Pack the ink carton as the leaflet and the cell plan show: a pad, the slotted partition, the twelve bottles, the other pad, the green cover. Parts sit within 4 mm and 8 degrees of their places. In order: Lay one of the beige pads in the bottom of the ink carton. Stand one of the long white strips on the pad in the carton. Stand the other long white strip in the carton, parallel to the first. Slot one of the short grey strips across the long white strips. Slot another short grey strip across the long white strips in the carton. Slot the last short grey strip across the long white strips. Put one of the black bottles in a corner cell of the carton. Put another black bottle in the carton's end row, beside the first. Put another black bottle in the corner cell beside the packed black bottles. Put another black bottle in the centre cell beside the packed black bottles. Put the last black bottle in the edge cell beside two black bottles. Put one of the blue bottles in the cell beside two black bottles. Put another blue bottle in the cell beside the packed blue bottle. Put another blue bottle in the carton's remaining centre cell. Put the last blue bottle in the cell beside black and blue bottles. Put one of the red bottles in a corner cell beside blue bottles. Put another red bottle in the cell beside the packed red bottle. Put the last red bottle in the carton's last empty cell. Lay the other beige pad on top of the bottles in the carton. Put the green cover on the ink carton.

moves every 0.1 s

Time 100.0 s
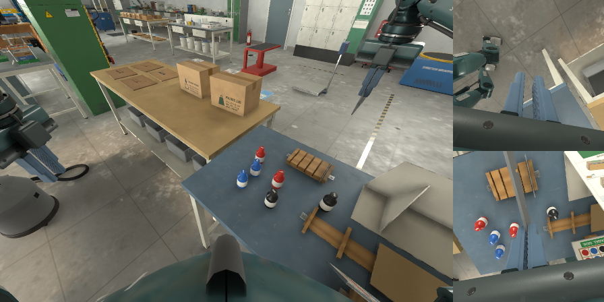C543 R598551364500600500572499430002e606518290 L413568303500600500500500600012e369530247 E500543

B489478445
B487474436
B485473431
B486474432
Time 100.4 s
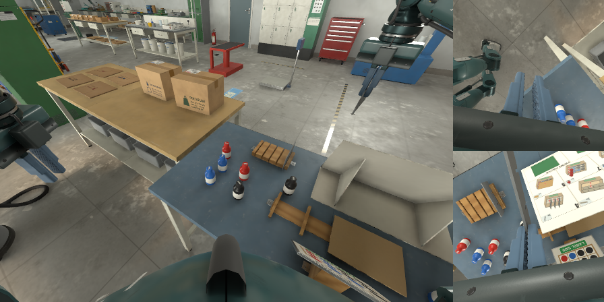C543 R598551364500600500571500430002e604518292 L413567303500600500500500600012e367530246 E500543

B487476438
B490480449
B492485463
B496492480
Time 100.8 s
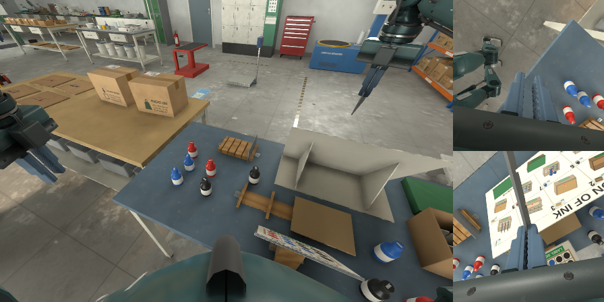C543 R598551364499600500572500430002e604518292 L413567303500600500500500600012e367530246 E500543

B500496490
B504493486
B507486471
B510478455
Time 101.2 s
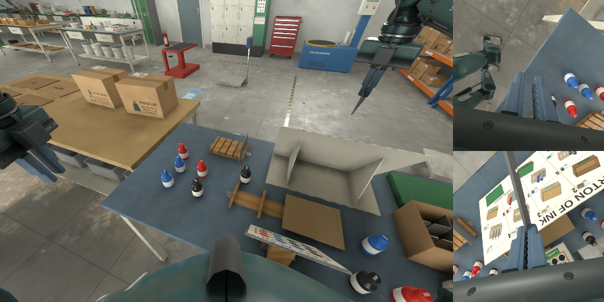C543 R598550364501600500572499430002e605518292 L413568303500600500500500600012e369530246 E500543

B513471443
B514467436
B514467434
B514468435
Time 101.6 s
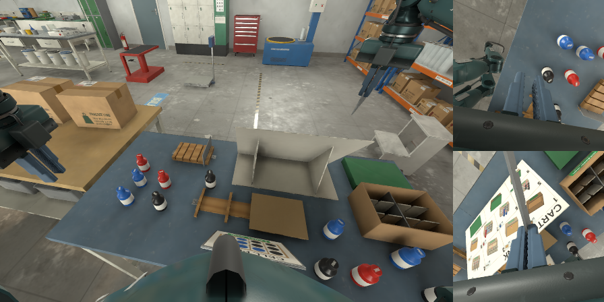C543 R598551364500600500572500430002e604518292 L413567303500600500500500600012e368530246 E500543

B513471441
B511475451
B508482464
B504490479
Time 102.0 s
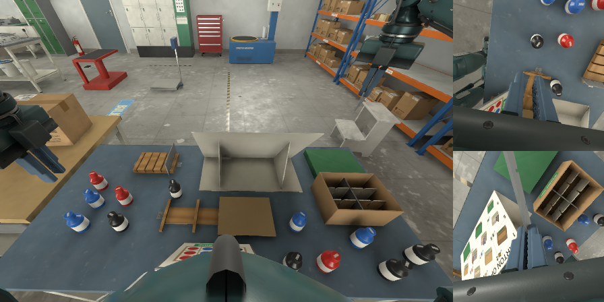C543 R598551364500600500572500430002e605518291 L413567303500600500500500600012e368530248 E500543

hold
hold
hold
hold
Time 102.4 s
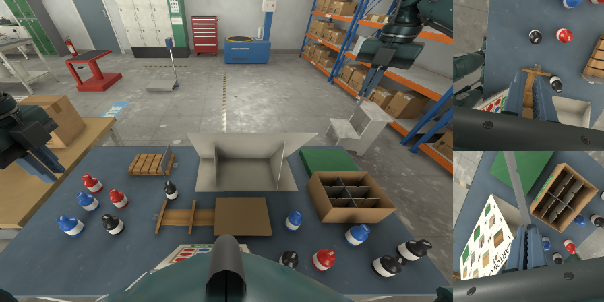C543 R598551364500600500572500430002e605518292 L413568303500600500500500600012e368530246 E500543

hold
hold
hold
R503509497500510500500
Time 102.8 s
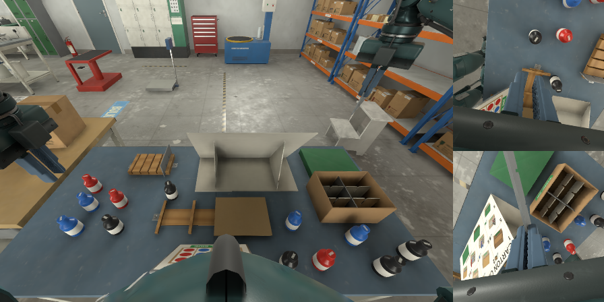C543 R598551364500600500572500430002e604518292 L413567303500600500500500600012e368530246 E500543

R506520493500520500500
R509528490500528500500
R510531488500533500500
R510533487501535500500
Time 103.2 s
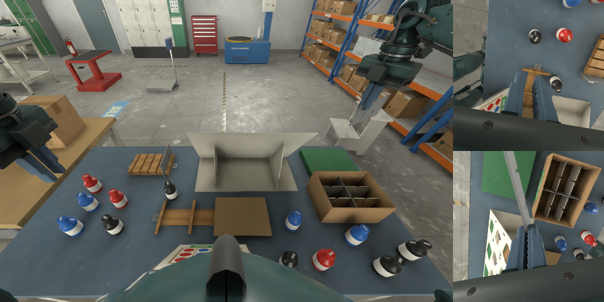C543 R601561360500600499540499408002e611523288 L413567303500600500500500600012e368530246 E500543

R510534487501535500500
R511533488501536500500
R511533488500536500500
R510533488500535501500
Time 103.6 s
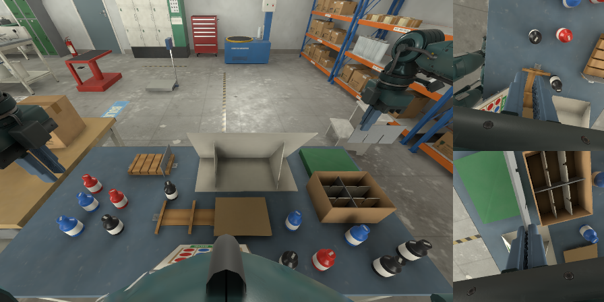C543 R606576355500600500488500401002e619529281 L413567303500600500500500600012e368530246 E500543

R510533488501535500500
R511533487501535500500e511507486
R511533487500535500500e509508488
R510532488500536500500e508510488
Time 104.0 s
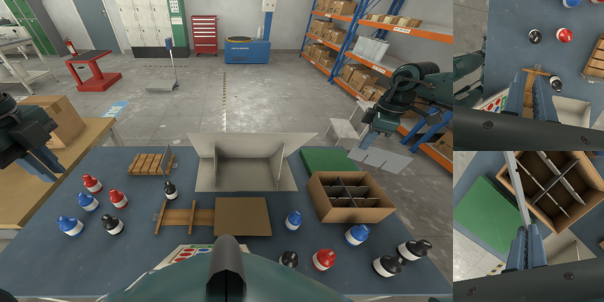C543 R611590350500600500440500420002e623533276 L413567303500600500500500600012e368530246 E500543

R510532488500535500500e507510490
R508526490500528500500
R506519492500520500500
R503511496500511500500
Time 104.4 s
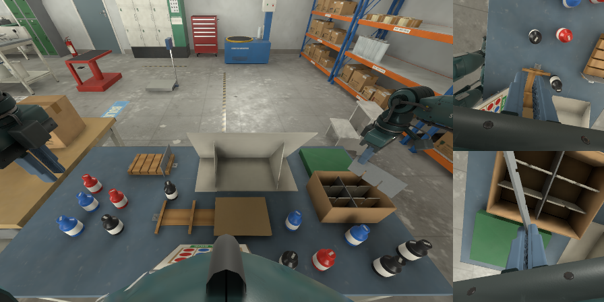C543 R614602345500600499413500451002e625537272 L413567303500600500500500600012e368530246 E500543

hold
hold
hold
R501502497501501500509
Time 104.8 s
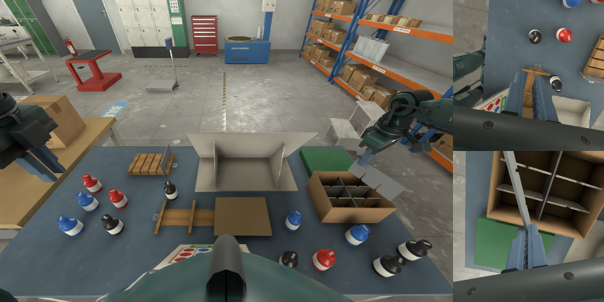C543 R614603345500600500411500454002e626537272 L413567303500600500500500600012e368530246 E500543

R502506495
R501511496500501500500
R501513499500502500500
R503511501500508500500
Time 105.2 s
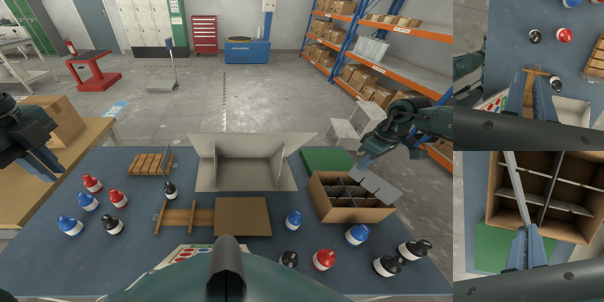C543 R615607344500600500409500458002e626538271 L413567303500600500500500600012e368530246 E500543

R506507502500515500500
R507504503500518500500
R507503503500518500500
R507503502500518500500
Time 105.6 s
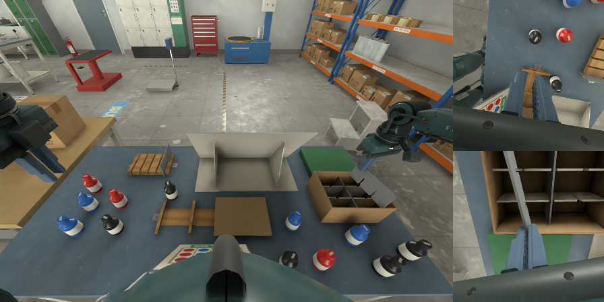C543 R618609345500600500402500483002e626539272 L413567303500600500500500600012e368530246 E500543

R508503501500517499500
R506503500500514499500
R504504500500509500500
R502507500500505500500
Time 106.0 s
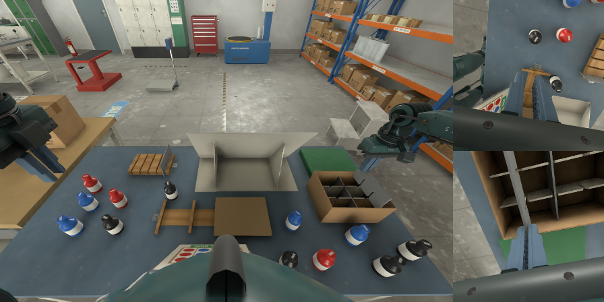C543 R620611345500600500400500501002e626540272 L413567303500600500500500600012e368530246 E500543

R501509500
R500511499
R500512499
R500512500
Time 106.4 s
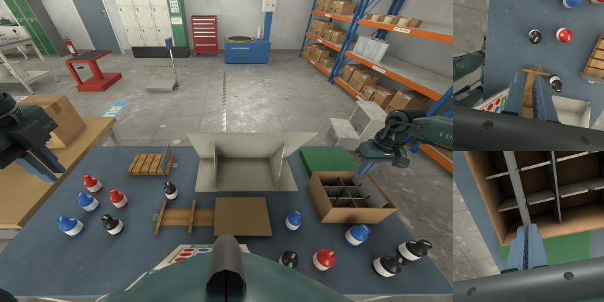C543 R620615345500600500400500502002e625541273 L413567303500600500500500600012e368530246 E500543

R500512500
R500511500
R500509500
R500507500
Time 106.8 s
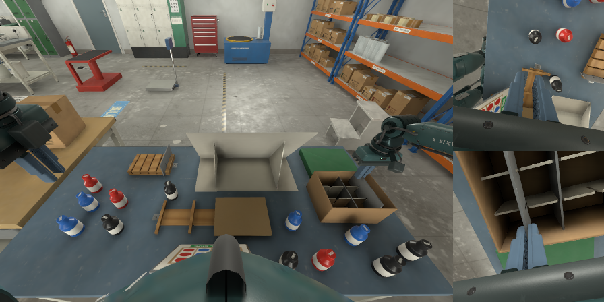C543 R620620345500600500400500501002e625543273 L413567303500600500500500600012e368530246 E500543

R500507500
R500508500
R500510500
R500511500
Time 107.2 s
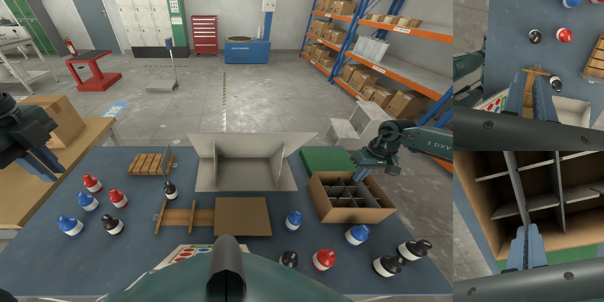C543 R620624345500600500400500501002e624544274 L413567303500600500500500600012e368530246 E500543

R500512500
R500512500e498502502
R500511500e498501502
R500506500e499501500
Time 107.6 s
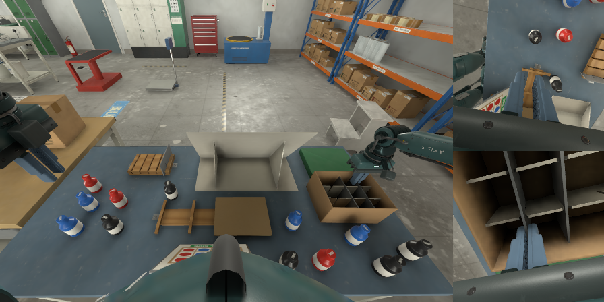C543 R620628345500600500400500502002e623546275 L413567303500600500500500600012e368530246 E500543

hold
hold
hold
R500502500
R500504500500500500510
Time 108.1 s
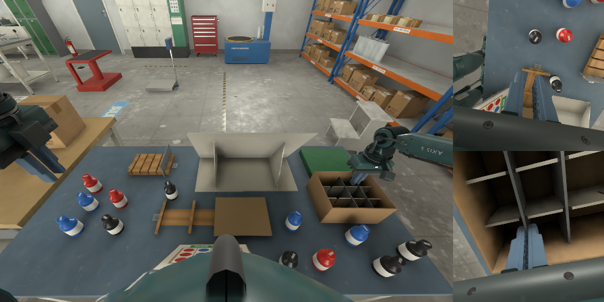C543 R620629345500600500400500502002e623546275 L413567303500600500500500600012e368530246 E500543

R500504500
hold
hold
hold
hold
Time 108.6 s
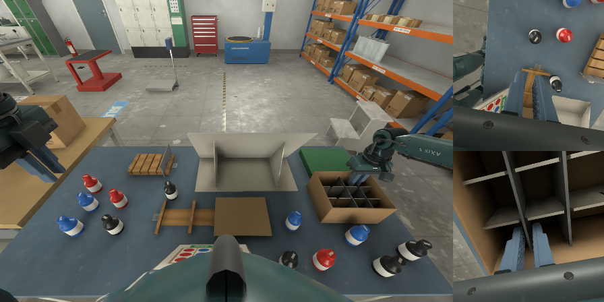C543 R620630345500600500400500502012e623547276 L413567303500600500500500600012e368530246 E500543

R500491500 L504508510500508500507
R500482500 L509517521500517500500
R500475501 L514527532500525500500
R499473500 L517534540500531500500
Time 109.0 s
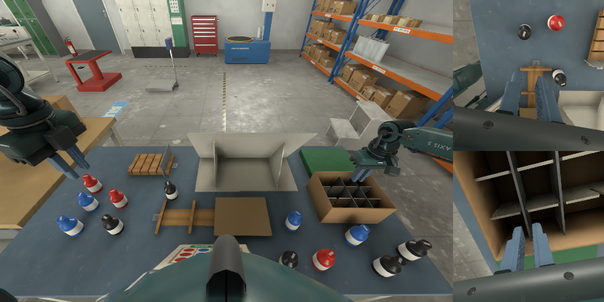C543 R620622345500600500400500501012e624544274 L417576313500600500527500596019e370527253 E500543

R498468497 L519538545500536499500
R495466494500499500500 L520539546500537499500e521492545
R492471491500491501500 L520539546501537500500
R490478487500481501500 L520538546501537500500
